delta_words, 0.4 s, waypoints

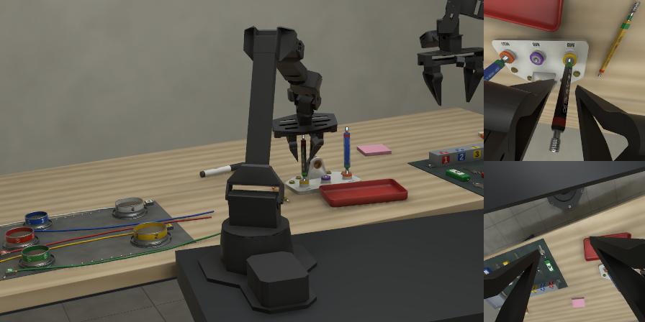R 441 383 1712, 2 100 -3, -96 1 -28, 66. L 126 548 1883, -2 90 43, -99 3 -11, 30. Camera 638, -1 28 96, 100 4 0

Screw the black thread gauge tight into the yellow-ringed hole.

R right 0 L down 1 ccw 33 tipleft 1 close 1
